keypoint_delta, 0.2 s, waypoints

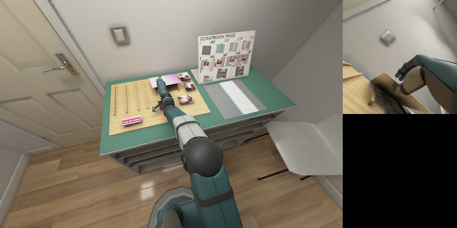R -81 497 585, -23 49 84, -13 -87 47, 20, tips 16 28 125, 21 62 125, 4 62 125. Base. Head 77 55. Camera 576, 0 82 57, 100 0 0

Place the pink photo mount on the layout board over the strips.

R500499500498486508502511494t500508500i500491500m500492500 B499500500
